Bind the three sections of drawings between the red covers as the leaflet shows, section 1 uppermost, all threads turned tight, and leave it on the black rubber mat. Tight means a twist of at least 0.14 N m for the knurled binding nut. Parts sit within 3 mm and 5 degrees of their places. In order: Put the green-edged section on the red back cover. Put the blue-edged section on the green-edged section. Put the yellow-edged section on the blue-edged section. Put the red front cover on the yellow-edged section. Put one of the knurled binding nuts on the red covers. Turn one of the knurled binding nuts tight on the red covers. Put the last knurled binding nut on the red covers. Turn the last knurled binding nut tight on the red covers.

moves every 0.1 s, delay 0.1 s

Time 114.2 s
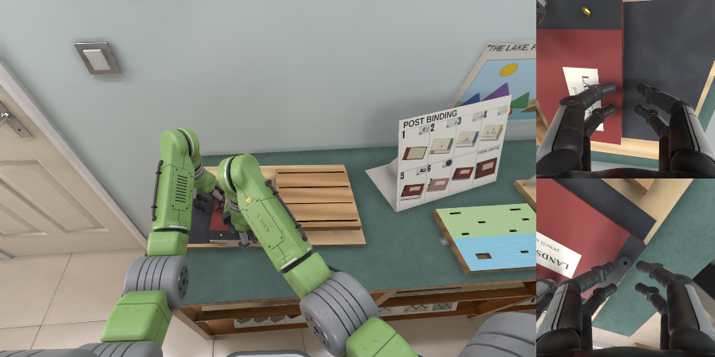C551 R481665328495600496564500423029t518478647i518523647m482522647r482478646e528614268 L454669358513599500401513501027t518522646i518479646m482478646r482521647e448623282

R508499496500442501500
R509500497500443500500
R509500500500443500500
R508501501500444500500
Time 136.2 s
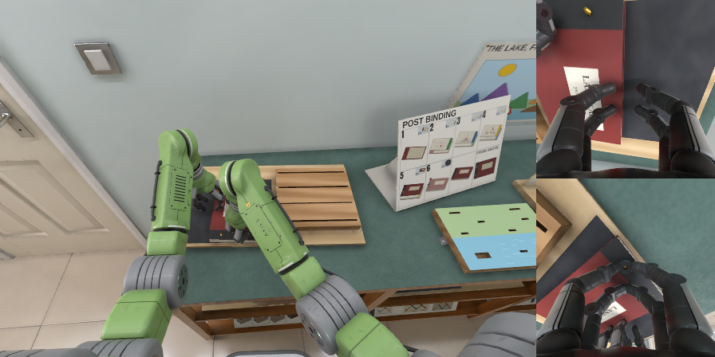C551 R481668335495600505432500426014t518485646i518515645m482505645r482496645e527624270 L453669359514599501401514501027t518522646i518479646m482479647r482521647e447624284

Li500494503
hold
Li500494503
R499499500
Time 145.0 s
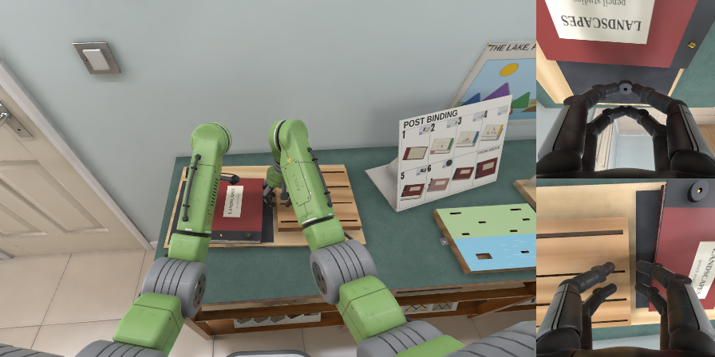C551 R508663358496600500400496500028t518478647i518522647m482522647r482478646e533618286 L452658347470596499511502401015t518515646i518484646m482495642r482506643e457623276

L526500450498476500500
L520500461498482500500
L513500474498487500500
L507500487
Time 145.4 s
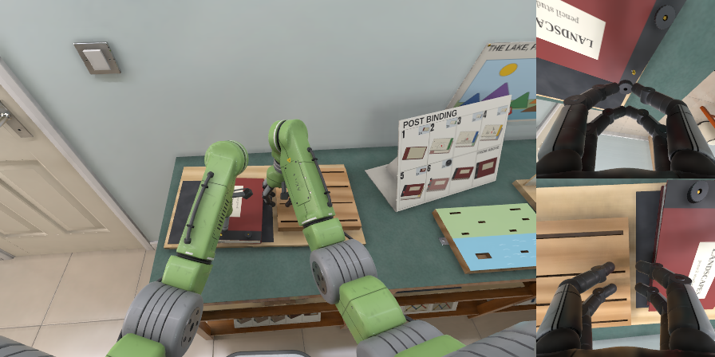C551 R508663358496600500400496500028t518478647i518522647m482522647r482478646e533618287 L461658331472595490538501407015t518515646i518484646m482495642r482506643e458614265

L503500495499498500500t500488495i500517493m500509496r500491496
Lt500493497i500510496m500502499r500498499
L500500499t500495498i500508497m500500501r500500499
Lr500500499
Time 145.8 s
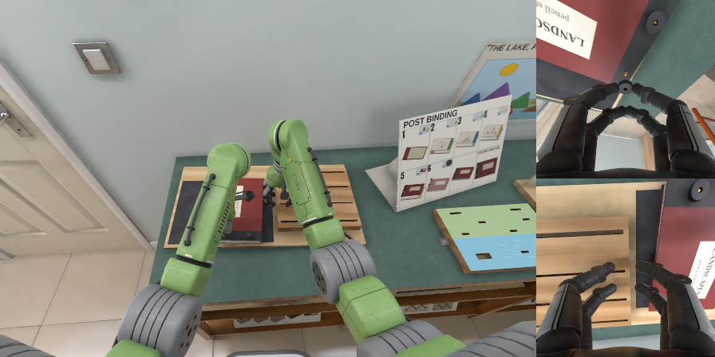C551 R508663358496600500400496500028t518478647i518522647m482522647r482478646e533618286 L461658329472595488539500408016t518516646i518483646m482494643r482507643e458614264

Lt500494498i500510497m500502499r500498499
R500499498 Lt500493497i500511496m500503498r500497499
Re499494501 L499500499t500492497i500512496m500504498r500495499
hold
L500500499
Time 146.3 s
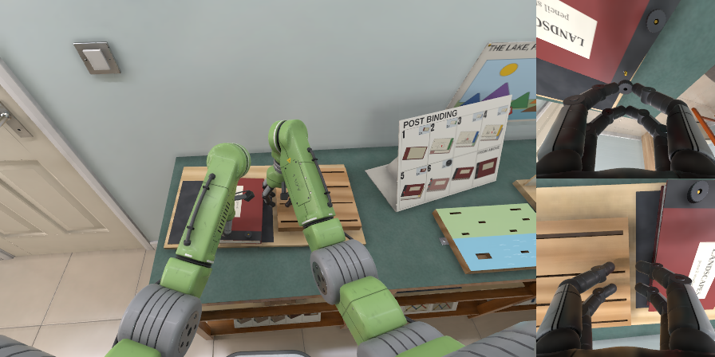C551 R508663358496600500400496500028t518478647i518522647m482522647r482478646e533618286 L461659329472595488539500408016t518516646i518483646m482494643r482507643e458614264

hold
hold
L500505499t500492498r500497499
L500511499e500505501
L501512499i500511497m500503499e500504500
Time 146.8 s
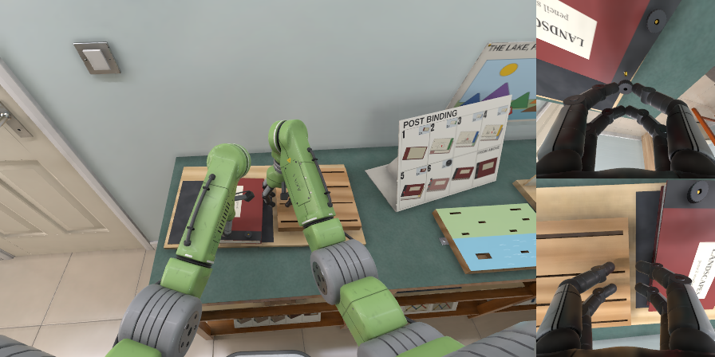C551 R508663358496600500400496500028t518478647i518522647m482522647r482478646e533618286 L461660329472595488539500408016t518516646i518483646m482494643r482506644e458615264

L501510499t500493497i500510497m500502499r500498499
L500507499t500494498i500509497m500501500r500499500
L500505499t500495498i500508497r500501500
L500504499t500496498m500500501
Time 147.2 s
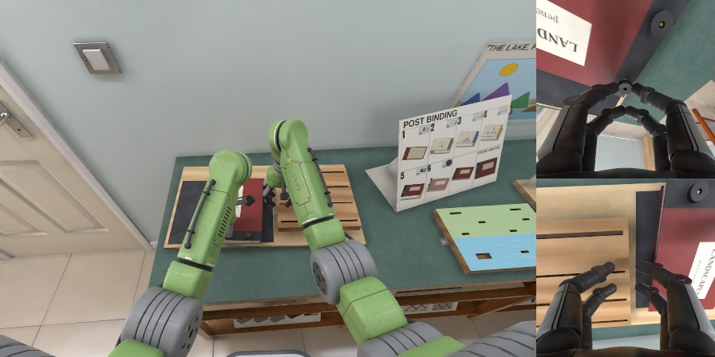C551 R508663358496600500400496500028t518478647i518522647m482522647r482478646e533618286 L461665330472595488539500408016t518515646i518483646m482493644r482507644e458617263

L500503499i500507498r500501500
L500502499i500506498m500499500
L500501499t500495498i500507498m500501499
Lt500494498i500508497r500498499
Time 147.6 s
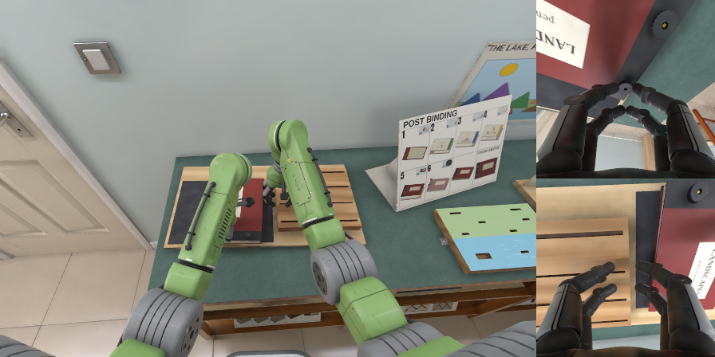C551 R508663358496600500400496500028t518478647i518522647m482522647r482478646e533618286 L461666330472595489539500408017t518516646i518483646m482493644r482508644e458618263

Lt500493498i500509497m500502499
Li500510497m500503499r500497499
Lr500497499
Lt500494498i500507497m500502499r500498499
L500500499500499500500t500498499i500502499m500501500r500499500
L500500499500498500500t500501500i500499500m500499500r500501500
Lt500502500i500499500m500498500r500502500
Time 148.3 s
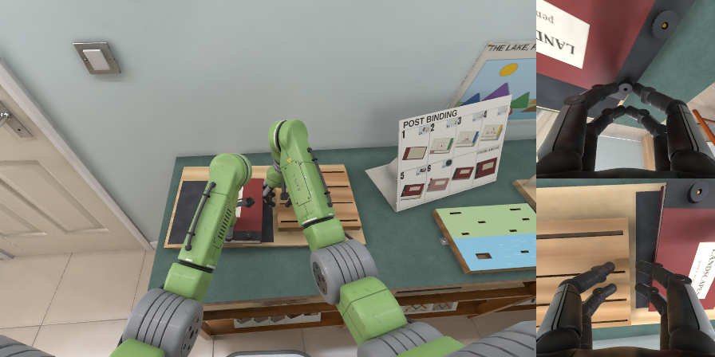C551 R508663358496600500400496500028t518478647i518522647m482522647r482478646e533618286 L461666330473595488540500408017t518516646i518483646m482493644r482507644e457618263

L500500499500499500500t500502500i500498500m500497500r500503500
L501500499500498500500t500502500i500498500m500497500r500503500
Lt500503500i500496500m500496500r500504500
L499499499502499497500i500497500m500492501r500507501
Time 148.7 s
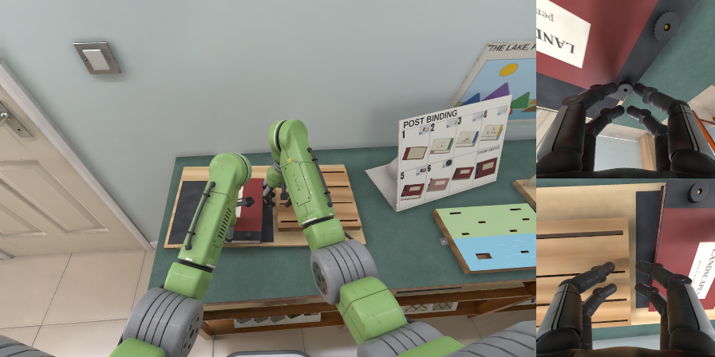C551 R508663358496600500400496500028t518478647i518522647m482522647r482478646e533618286 L461667329473595487542500409022t518519646i518481646m482491644r482510644e458618264

L498499498503500493500i500499500m500491502r500508502
L498500498505501490500m500492502r500507502
L498500498506501488500r500505501
R500499499 L498500498504501489500m500497501r500503501
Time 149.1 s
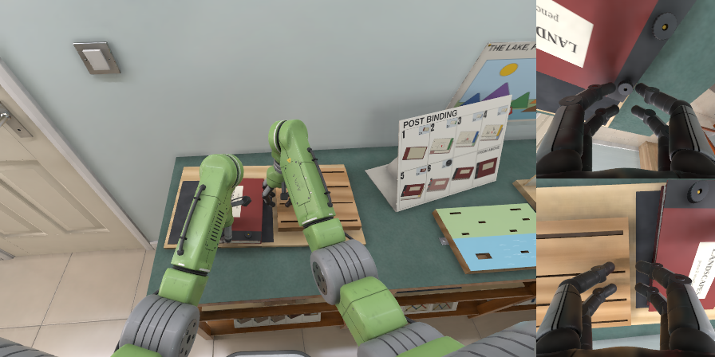C551 R508663358496600500400496500028t518478647i518522647m482522647r482478646e533618286 L461667329482598492542500409026t518521646i518478646m482482646r482518645e455621261

L499500499503500492500r500502501
hold
Lm500499500
hold
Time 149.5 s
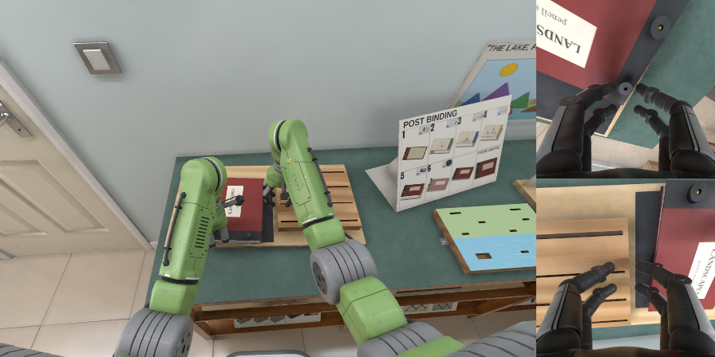C551 R508663358496600500400496500028t518478647i518522647m482522647r482478646e533618286 L461667329494600497542500409026t518521646i518479646m482479647r482521647e453625258

hold
Lt500496500i500504500m500505500r500495500
L499499498
Lt500496500i500504500m500505500r500495500
Lt500496500i500504500m500504500r500496500
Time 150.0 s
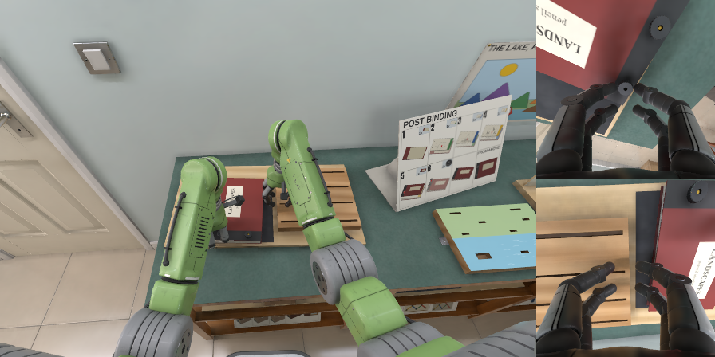C551 R508663358496600500400496500028t518478647i518522647m482522647r482478646e533618286 L461667329494600497542500409021t518518646i518481646m482482647r482518647e453625258

Lt500494498i500508497m500509497r500491497
Lt500483492i500525488m500525488r500475488
R496501499 L500500500500506500500t500474486i500538478m500535478r500465478
R489503499 L500499502500517500500t500478489i500533483m500523486r500477486
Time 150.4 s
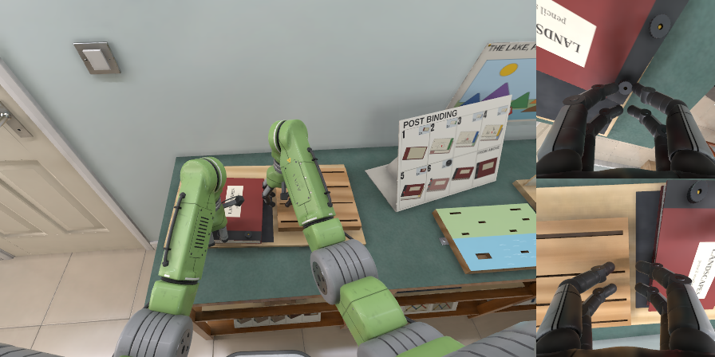C551 R508663358496600500400496500028t518478647i518522647m482522647r482478646e533618286 L461667329494600497542500409016t518515646i518483646m482494643r482506643e453625258

R481505499 L499499504501531500500t500479490i500531485m500520489r500479489
R475507499 L500499505501545500500t500480491i500528486m500518490r500482490
R478510499500500500500 L501499507500553500500t500481491i500527487m500517491r500483491
R488512499e495502502 L502499507500555500500t500483492i500525488m500515492r500485492e500491500
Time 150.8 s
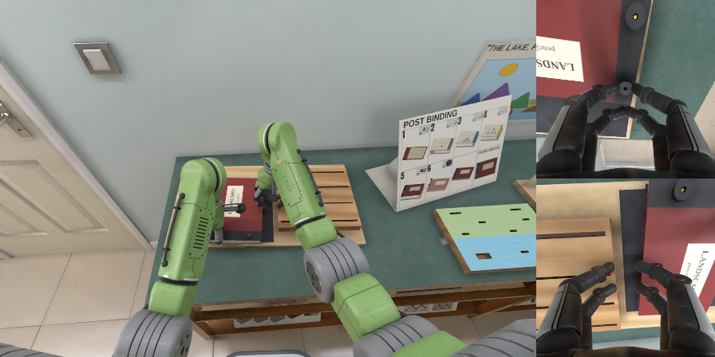C551 R499666358497600499400497500028t518478647i518522647m482522647r482478646e529618287 L460667332493600501488500401014t518515646i518484646m482495642r482505643e453624257

R496510499 L504499506500556500500t500484493i500524490m500514493r500486493
L506499505500555500500i500523490m500513493r500487493
L507499504500555500500t500485494m500513494r500487494
Rm500502501 L508500503500556500500i500522490m500512494r500488494
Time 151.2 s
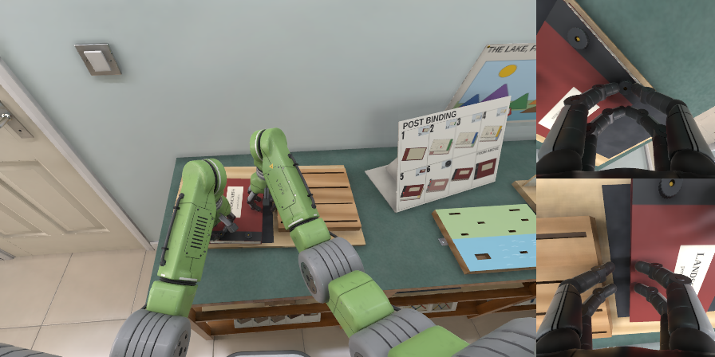C551 R497670358496600500400496500027t518478647i518521646m482520646r482478646e528619287 L462668335495600505424500435015t518515646i518484646m482495643r482505643e453622257

Ri500501501m500503501 L508500501500556500500t500486494i500521491r500489494
Ri500502501 L508499499500556500500i500519492m500510495r500490495
L508499498500555500500t500487495m500509496r500491496
Rm500504501 L507500496500555500500i500518493
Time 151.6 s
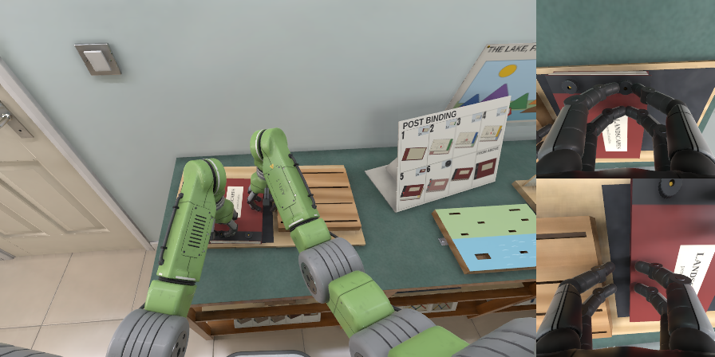C551 R497670358496600500400496500027t518478647i518521646m482520646r482478646e528620287 L465668336501600507401500515015t518515646i518484646m482494643r482505643e453619256

Ri500502501 L507500494500556500500t500488495i500517493m500508496r500492496
L506500493500556500500e500498500
Ri500502501 L504500492500556500500t500489496i500516494m500507497r500493497e500500501
Rm500504502 L502500492499556500500i500515494e500500501
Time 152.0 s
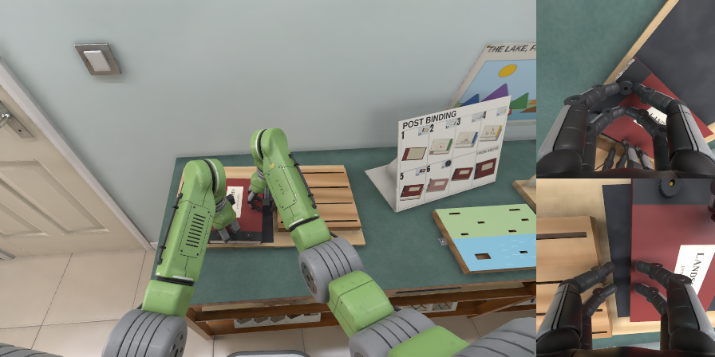C551 R497669358496600500400496500028t518478647i518521646m482521646r482478646e528619288 L469668334506600504446500584015t518515646i518484646m482494643r482506643e453617256

L501500491499555500500m500506497r500494497e500500502
Ri500503501m500504502 L499500491500555500500i500514495e500500500
Re500501500 L497500492500556500500t500490496m500505498r500495498e500497500
Rm500504501 L496500492500556500500i500513495e500499501
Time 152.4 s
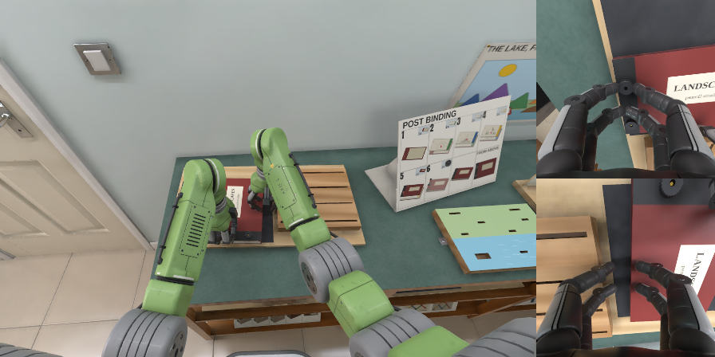C551 R497669358496600500400496500028t518478647i518522646m482521646r482478646e528620288 L469668330507600498527500596015t519516646i518484646m482494643r482506643e453617256

L495500493500556500500e500499501
Rm500505501e500501500 L493500495500556500500m500505498e500498501
L492500497499556500500r500495498e500498502
Rm500505502 L492500498500556500500e500500502
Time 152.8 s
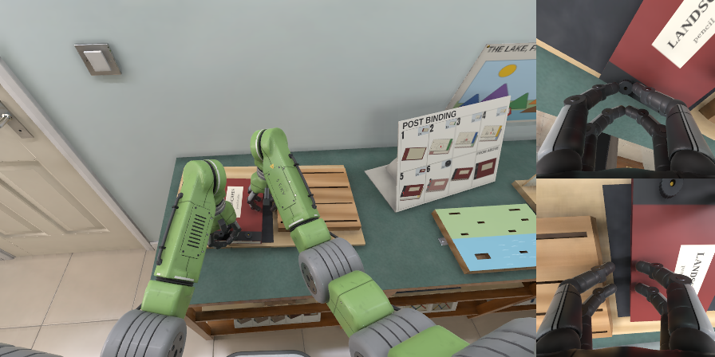C551 R497670358496600500400496500028t518478647i518522646m482521646r482478646e528620288 L467668327503600494590500543016t519516646i518484646m482494643r482506644e453616256

Re500502500 L492500499500552500500e500497500
L493500501500545500500e500496501
Ri500502501 L495500501500535500500e500500501
L497499501500524500500
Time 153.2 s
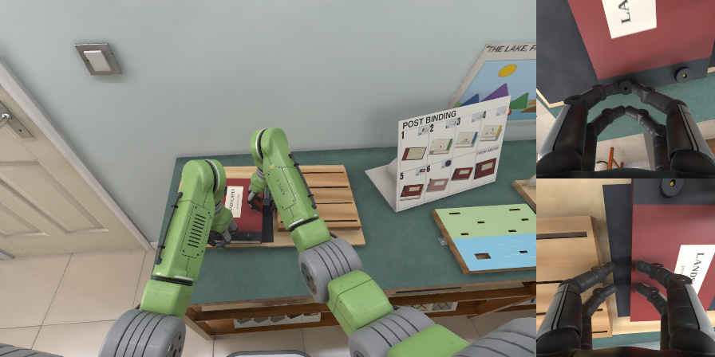C551 R497669358496600500400496500029t518478647i518522647m482522647r482478646e528620288 L463668327498600493595500468016t519516646i518484646m482494643r482506644e453615256

L498500500500514501500i500512496m500504498r500496498
Ri500502501 L499500500500506500500
hold
L500500500500500500500
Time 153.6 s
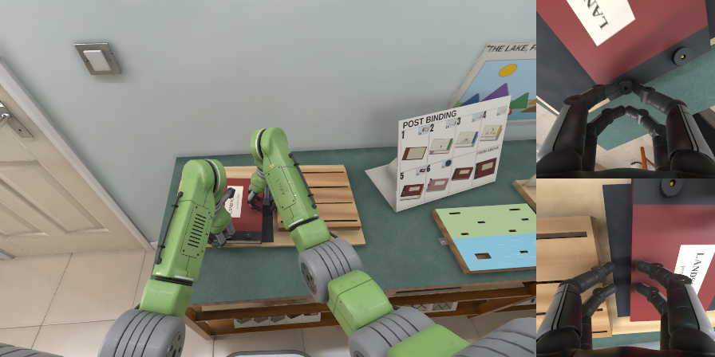C551 R497669358496600500400496500029t518478647i518522647m482522647r482478646e528620288 L462668328496600494584500445016t519515646i518484646m482494643r482506644e453615256

hold
Lt500495498i500507498m500502499r500498499
L500500499500501500500t500499500i500501500m500501500r500499500
L500499499500500500500t500501500i500499500m500499500r500501500
L500499499500497500500t500502500i500498500m500498500r500502500
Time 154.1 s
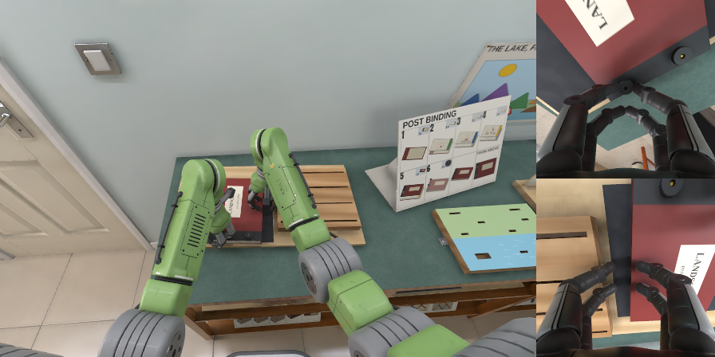C551 R497669358496600500400496500029t518478647i518522647m482522647r482478646e528620288 L462668328496600494583500445018t519516647i518482647m482493644r482507644e453615256

L501498499500491500500t500502500i500498500m500498500r500502500
L503495499500482500500t500503500i500498500m500497500r500503500
Rm500505501 L505493498500469500500t500504500i500496500m500491502r500510502
L506494498500455500500i500498500m500489502r500511502
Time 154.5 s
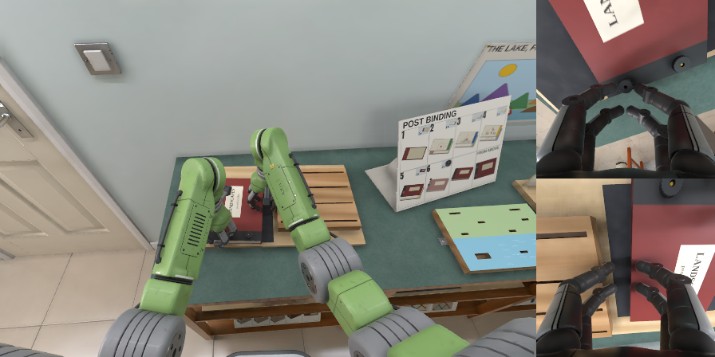C551 R497669358496600500400496500029t518478647i518522647m482522647r482478646e528620288 L463666327498600494593500464023t519520647i518480647m482490644r482510644e453615256

L508496499500448500500m500491502r500510502
Re500496500 L508498501500446500500m500494501
Rm500504501 L508499502500445500500r500503501
L507499504500444500500m500498501
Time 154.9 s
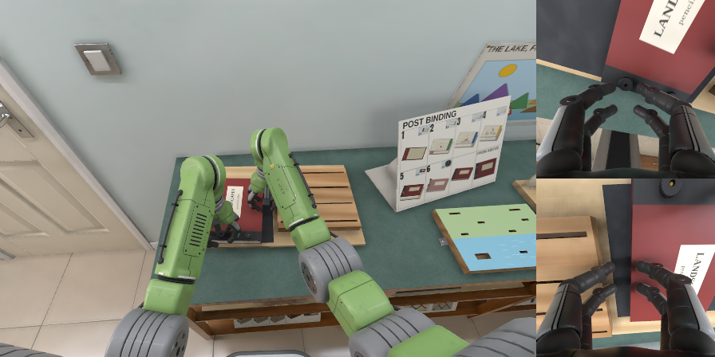C551 R497670358496600500400496500028t518478647i518522647m482523647r482478646e528620288 L467665327503600494592500540027t519522647i518478647m482480646r482521646e453619257

L505500505500445500500r500501500
Rm500503501 L504500506500445500500e501509504
L503500507500445500500e500505502
Ri500502501 L502500507500445500500
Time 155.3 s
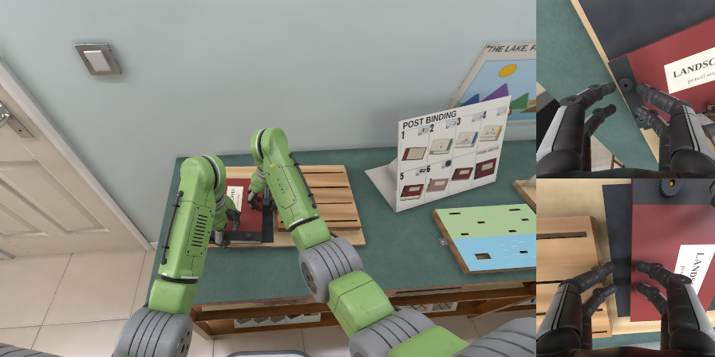C551 R497669358496600500400496500028t518478647i518522647m482523647r482478646e528619288 L469665331507600499521500598027t519522647i518478647m482478647r482522646e453624258

L500499507500445500500
L498499507500445500500
Rm500502501 L496500506500445500500e500507503
L495500506500444500500e500505501
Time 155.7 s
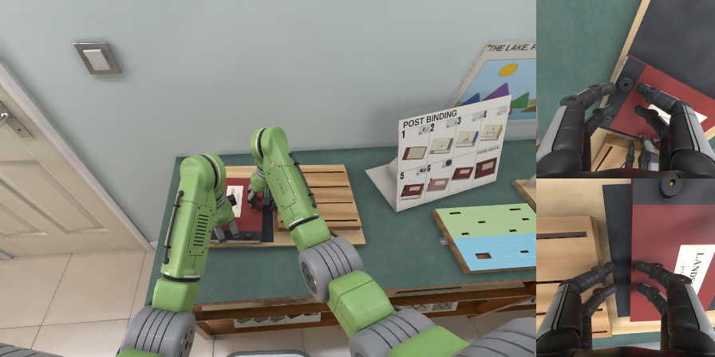C551 R497669358496600500400496500028t518478647i518522647m482523647r482478646e528619288 L469664334506600503450500586027t519522647i518478647m482478647r482522646e453628260

Re500497499 L494500504500445500500
L493499503500445500500
Ri500502500 L493499501500445500500e500503502
L493500500500445500500e500499501
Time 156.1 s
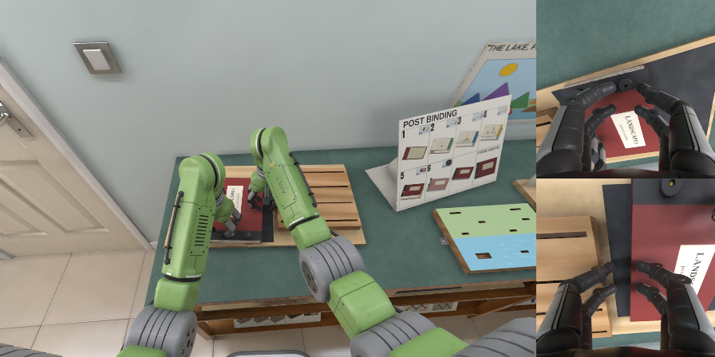C551 R497669358496600500400496500028t518478647i518522647m482523647r482478646e528618287 L466664336502600507402500520027t519522647i518478647m482478647r482522646e453630261

Rm500502501e500501500 L493500498500445500500e500496499
L493500496500445501500
L493500495500446501500
L495499494500445500500
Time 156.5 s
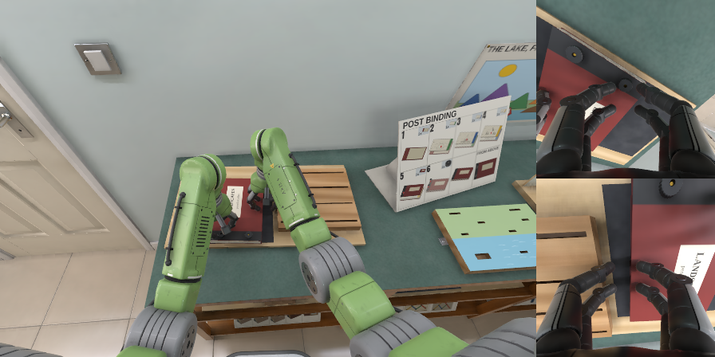C551 R497669358496600500400496500029t518478647i518523646m482523647r482478646e528619287 L462665335496600505420500440027t519522647i518478647m482478647r482522646e453630260

Ri500501501m500501501 L496499493500445500500
Ri500500501 L497500493500445500500
L499500492500445500500
L501501491500445500500
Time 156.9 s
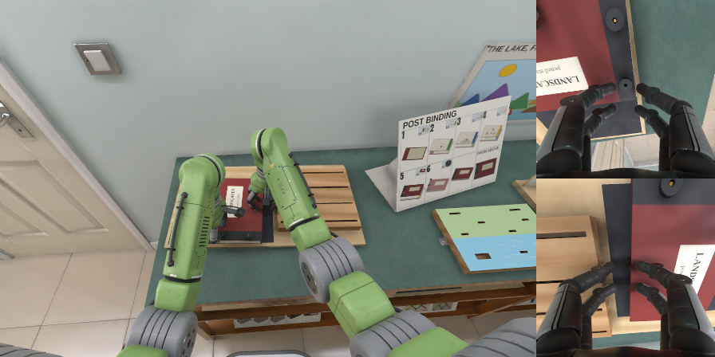C551 R497669358496600500400496500029t518478647i518522647m482522647r482478646e528619287 L460665332493600500492500400027t519522647i518478647m482478647r482522646e453631261

L502502492500449500500
L503504493500455500500
L503505495500465500500
L503506496500476500500
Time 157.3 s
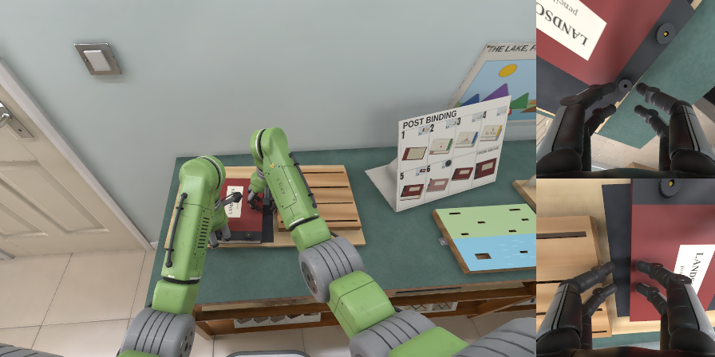C551 R497669358496600500400496500029t518478647i518522647m482522647r482478646e528619287 L461666329495600496560500420027t519522647i518478647m482478647r482522646e453628259

L502505498500486500500
L501505499
L500504500
L500503499500500500500i500499500
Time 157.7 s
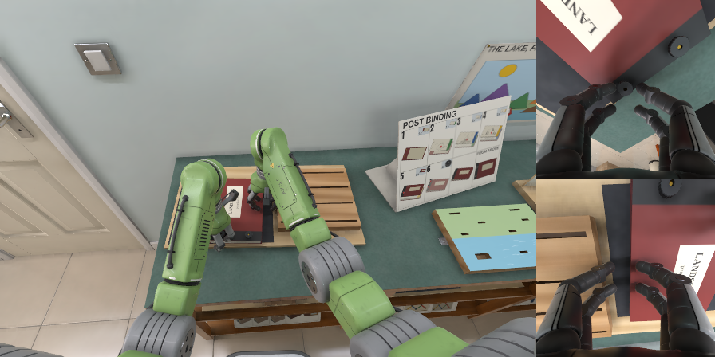C551 R497669358496600500400496500029t518478647i518522647m482522647r482478646e528619288 L462669328496600495574500432027t519522647i518479646m482478647r482522646e453630259

Ri500501500
hold
Ri500500499 L500502499i500498501
L500500499t500495500i500503501m500505500r500496500
L500498500
Rm500502500 L501497500t500495500i500504500m500506500r500496500
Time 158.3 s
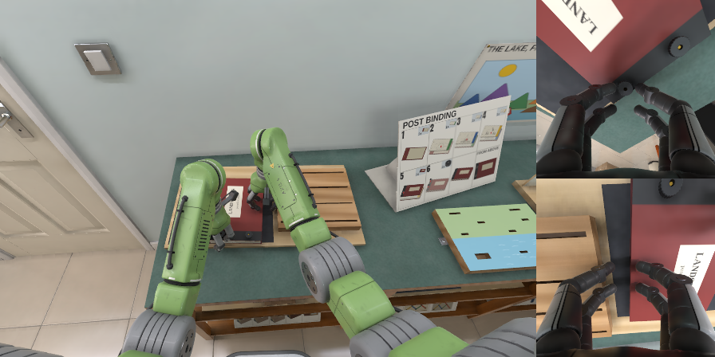C551 R497669358496600500400496500029t518478647i518522646m482522647r482478646e528619288 L462668328496600495574500433024t519519647i518479647m482480647r482520646e453630259

Ri500500501 Lt500496500i500506500m500504500r500496500
Lt500495498i500509497m500508497r500493498
Lt500485493i500523489m500522489r500479490
Rm500501501 Lt500476487i500535480m500532481r500469482
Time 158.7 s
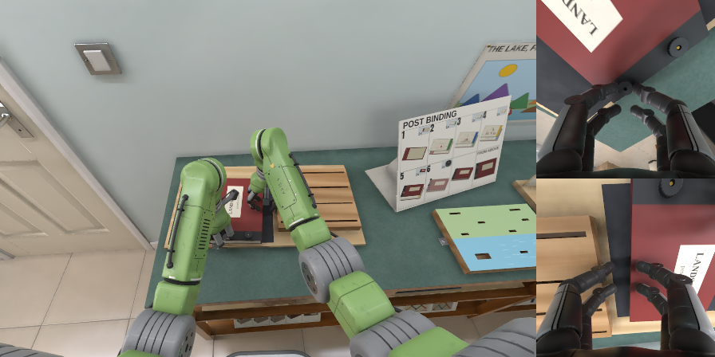C551 R497669358496600500400496500028t518478647i518522646m482522646r482478646e528619287 L462668328496600495574500432017t519516646i518483647m482489645r482513645e453629259

Lt500479490i500531484m500522488r500478488
L500498500500506500500m500518491r500482491
L499498501500517500500i500530485m500517491
L498499503501531500500t500481491i500529486m500516491r500483492
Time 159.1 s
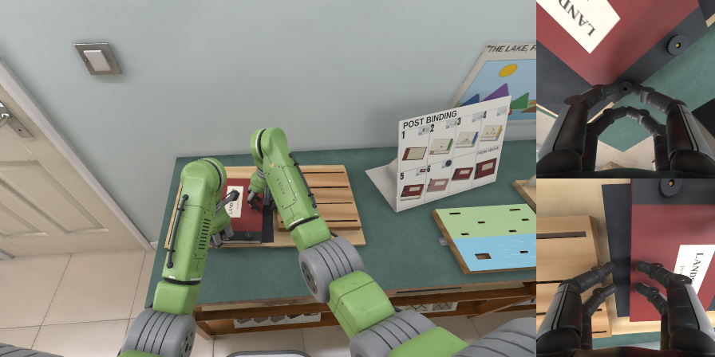C551 R497669358496600500400496500028t518478647i518522646m482522646r482478646e528619287 L462668328495600495569499427014t519515646i518484646m482496642r482507642e453629259

L497499505501544500500t500482492i500527487m500515492r500484492
L498498507500551500500t500483493i500526488m500514493r500485493
L499499508500554500500i500525488m500513493r500486493
L501499507500554500500t499484493i500524489m500512494r500487494
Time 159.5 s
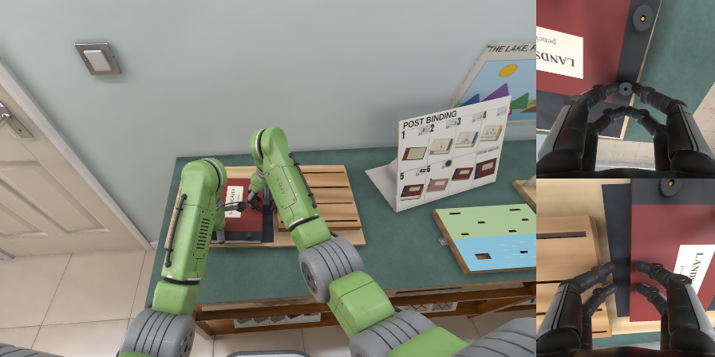C551 R497669358496600500400496500028t518478647i518522646m482522646r482478646e528619287 L461668331493600499508499400015t519515646i518484646m482496642r482507643e453628259

L503498507500554500500t499485494i500522491m500511495r500489495
Rm500501501 L504499506500554500500t500486494i500520491m500509495r500490495
L505499505501554500500i500519492m500509496r500491496
L507499504500554500500t500487495i500518493m500507497r500492497
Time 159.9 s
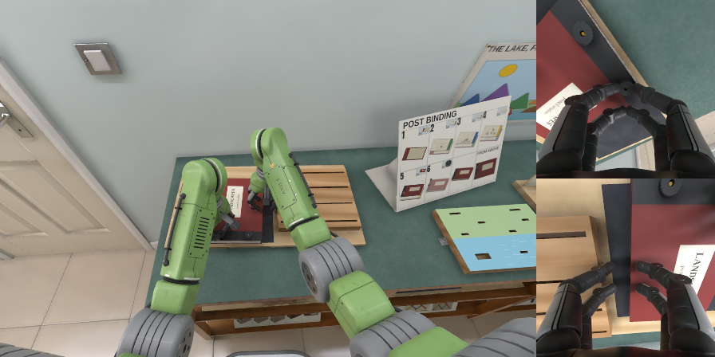C551 R497669358496600500400496500028t518478647i518522647m482522646r482478646e528619287 L462668334495600504431500427015t518515646i518484646m482496643r482507643e453626258

L508499503500554500500t500488495i500517493r500493497
L508499501500555499500i500516493m500506497r500494497
L508499500500554499500t500489496i500515494m500505498
L508499498500554500500r500495498
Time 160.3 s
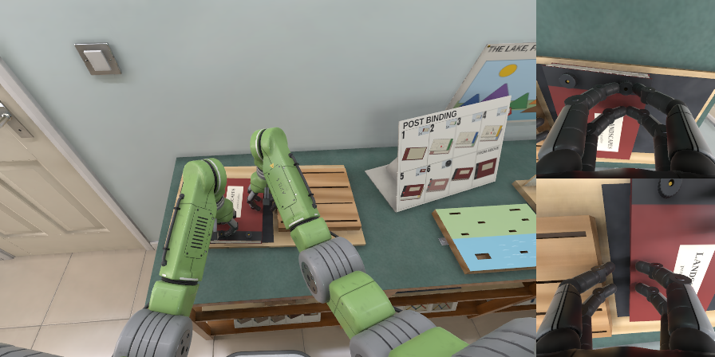C551 R497669358496600500400496500028t518478647i518522647m482522647r482478646e528619287 L465668336500600507400500502015t519516646i518484646m482495643r482507643e453624258

Rm500502501 L508499496500555500500m500504498
Ri500501501 L507500495500555500500t500490496i500514494r500496498
R501503498 L506500494500554500500i500513495m500503498
L504499493500554500500t500491496r500497498
